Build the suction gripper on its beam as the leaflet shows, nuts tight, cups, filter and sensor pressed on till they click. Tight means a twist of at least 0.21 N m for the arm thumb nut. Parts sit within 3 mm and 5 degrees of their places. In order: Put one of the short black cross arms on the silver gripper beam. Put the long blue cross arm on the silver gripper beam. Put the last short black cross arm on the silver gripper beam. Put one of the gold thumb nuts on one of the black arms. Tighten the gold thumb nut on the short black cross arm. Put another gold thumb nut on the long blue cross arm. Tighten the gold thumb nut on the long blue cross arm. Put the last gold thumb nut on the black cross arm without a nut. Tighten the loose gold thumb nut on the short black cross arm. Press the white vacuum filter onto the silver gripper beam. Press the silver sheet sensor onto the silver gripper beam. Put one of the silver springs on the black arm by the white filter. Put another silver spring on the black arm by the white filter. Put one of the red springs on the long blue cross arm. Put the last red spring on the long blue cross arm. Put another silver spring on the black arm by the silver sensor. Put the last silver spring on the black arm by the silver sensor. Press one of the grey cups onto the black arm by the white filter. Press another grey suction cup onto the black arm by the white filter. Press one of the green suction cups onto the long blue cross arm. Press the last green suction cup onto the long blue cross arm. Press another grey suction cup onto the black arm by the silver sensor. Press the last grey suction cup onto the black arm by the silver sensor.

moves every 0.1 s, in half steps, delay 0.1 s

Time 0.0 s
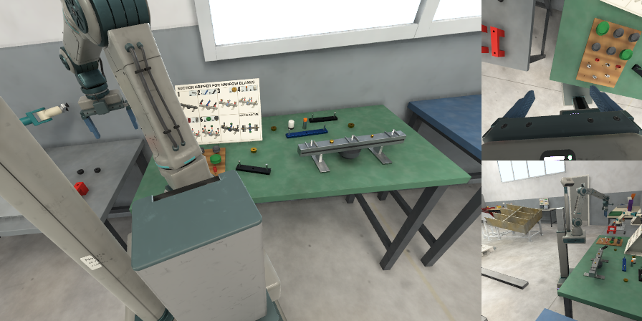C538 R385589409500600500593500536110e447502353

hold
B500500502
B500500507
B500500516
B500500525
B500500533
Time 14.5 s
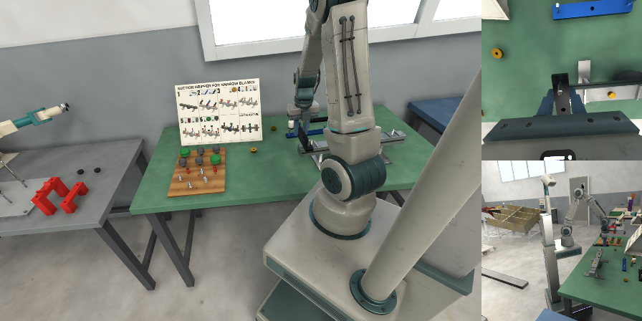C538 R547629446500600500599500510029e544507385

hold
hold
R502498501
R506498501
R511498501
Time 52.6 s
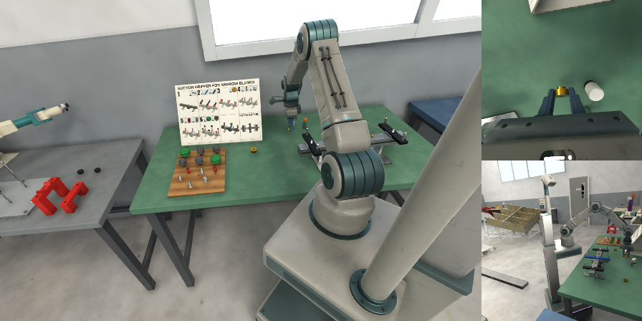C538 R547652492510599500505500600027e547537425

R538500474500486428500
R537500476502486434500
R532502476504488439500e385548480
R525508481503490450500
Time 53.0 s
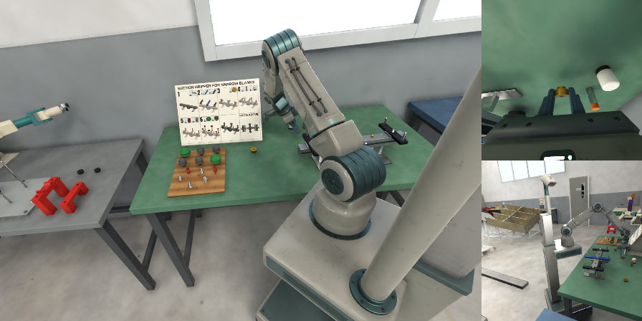C538 R555652487556583503495500600027e522541422

R518514487504492462500
R513524493502494479500
R504530497500498491500
R500520500
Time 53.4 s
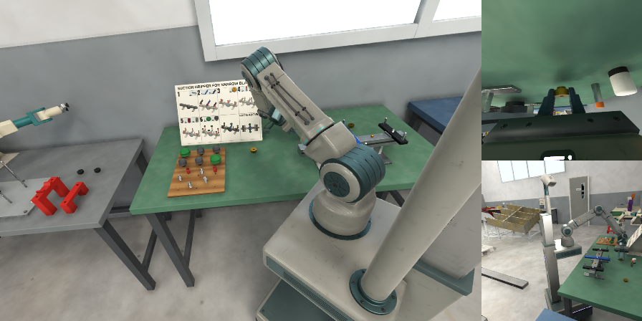C538 R558656485573568508490500599027e507551419

R498508499
hold
hold
R500500500
hold
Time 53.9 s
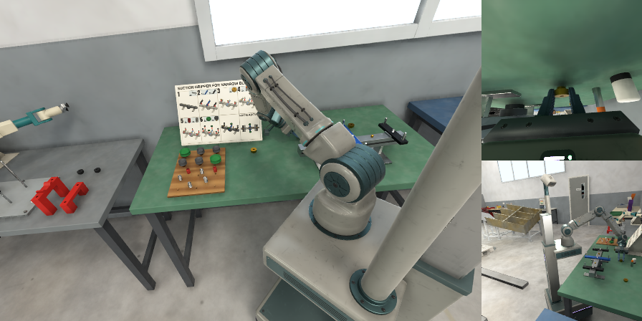C538 R558657485574567507490500599027e506554420

hold
R500504500
R500508500
R500510500
R500508500
R500508500
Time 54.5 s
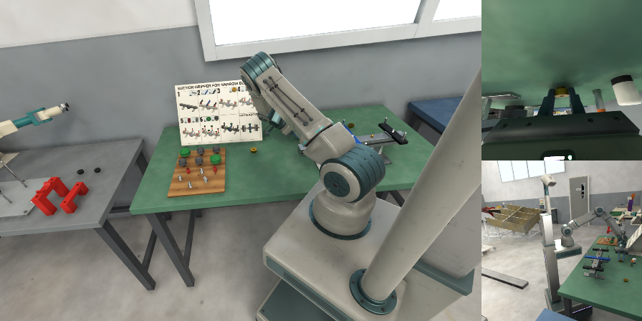C538 R558659485574567507490500599027e506555421

R500500500
hold
hold
hold
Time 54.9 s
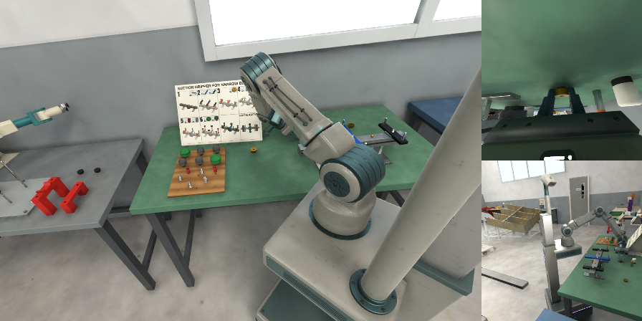C538 R558659485574567507490500599027e506555421

hold
hold
R500500500500500500522
hold
hold
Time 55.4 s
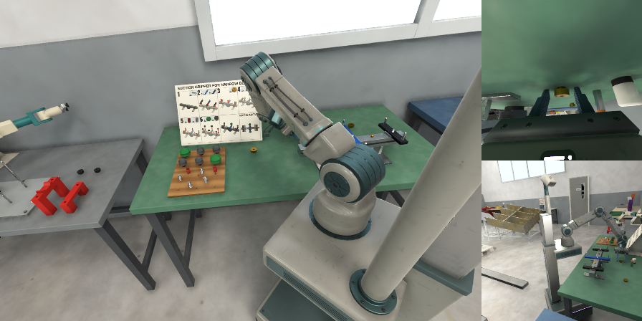C538 R558659485574567507490500599049e506555421

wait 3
R500482500
R500466500501500503500
R498458499499500515500
R496458498496500531500
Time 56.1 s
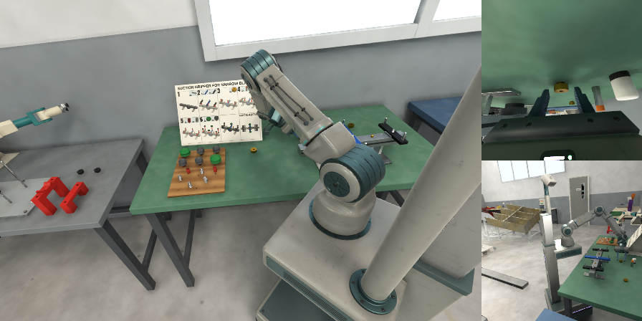C538 R558655485573568508490500599049e506552420

R498466499495500542500
R496476498495500547500
R496482500496500545500
R496484500496500543500
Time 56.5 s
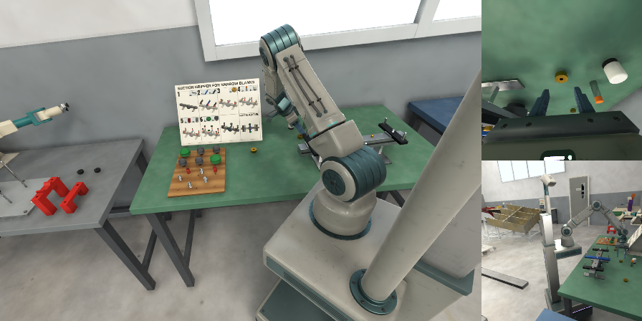C538 R557648484552585505490500599049e523537418

R498488499496500536500
R500490500496500530500
R502492501497500528500
R504494500498500526500
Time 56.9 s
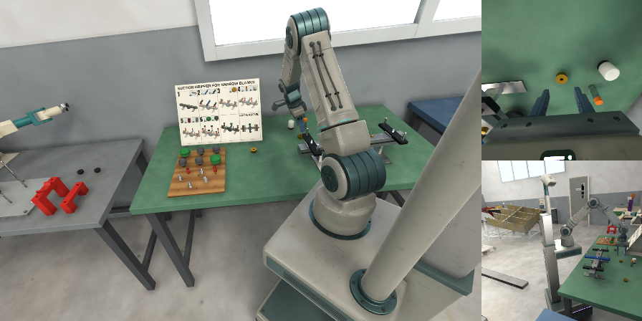C538 R556645484527596503490500599049e540530417

R507502499496500525500
R503510499497500523500
R500514500498500521500
R498516499499500520500
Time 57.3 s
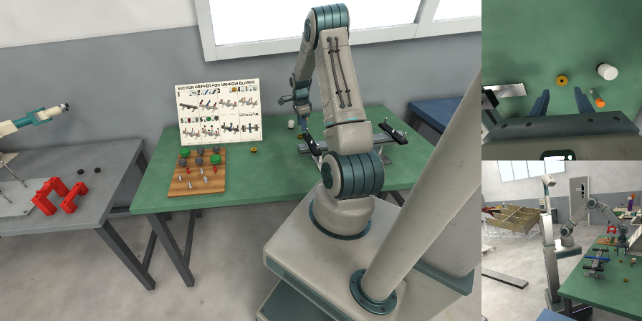C538 R557645484511599501490500599049e551528418

R498510499498500513500
hold
hold
R500500500
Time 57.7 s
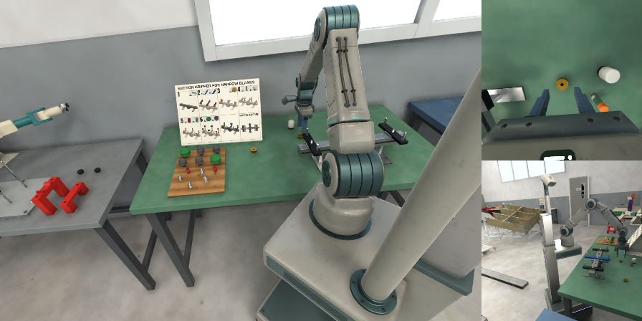C538 R557648484500600500490500599049e557529419

hold
hold
hold
R498514499500500500494
R497528501
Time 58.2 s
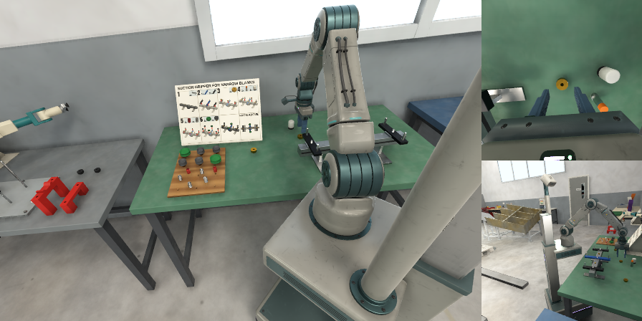C538 R557648484500600500490500599049e557530419

R497542501
R500548500
R500542500
R500530500
